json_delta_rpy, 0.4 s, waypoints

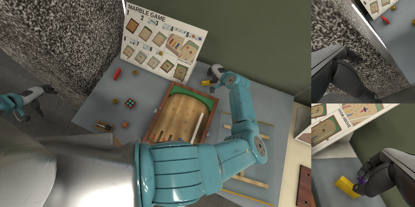R 482 -541 69, 17 1 -98, 98 5 18, 21, tips 15 29 125, 21 65 126, 4 65 125. L 371 241 127, 0 0 -100, -95 32 0, 96, tips 15 12 123, 21 -106 124, 4 -106 125. Base. Camera 41 -207 808, 39 -4 -92, -8 -100 1

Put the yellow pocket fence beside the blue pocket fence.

{"right": {"position": {"x": -0.3, "y": -0.5, "z": -35.3}, "rotation": {"roll": -0.5, "pitch": 0.2, "yaw": -0.5}, "grip": 0.26, "thumb": {"thumb_x": 0.0, "thumb_y": -2.0, "thumb_z": 0.0}, "index": {"index_x": 0.0, "index_y": 2.0, "index_z": 0.0}, "middle": {"middle_x": 0.0, "middle_y": 2.0, "middle_z": 0.0}}, "left": {"position": {"x": 0.2, "y": -0.1, "z": 0.1}}, "base": {"forward": -0.2, "left": 0.1, "turn_left": 0.0}}
